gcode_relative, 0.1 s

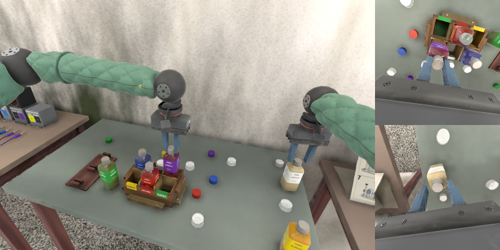R 735 -669 134, 0 0 -100, -18 98 0, 43. L 607 -260 173, 0 0 -100, 0 100 0, 24. Camera 135 -451 556, 83 24 -50, 29 -96 2

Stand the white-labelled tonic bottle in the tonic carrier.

T1 G91 G1 X0.0 Y-0.2 Z-2.3
T2 G91 G1 X-0.1 Y-0.1 Z-10.6 A0.0 B0.0 C0.0 S15.4
